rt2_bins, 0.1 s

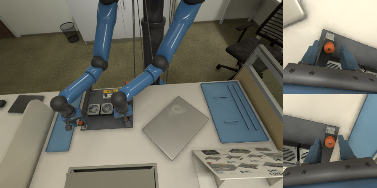R 614 -365 842, -1 0 -100, 56 -83 0, 42. L 564 -92 844, 1 0 -100, 35 -94 0, 54. Base. Camera 874 92 1598, -55 -13 -83, -15 99 -6

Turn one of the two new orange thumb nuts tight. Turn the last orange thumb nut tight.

0 128 128 128 128 128 128 65 128 128 128 128 128 128 65 128 128 128
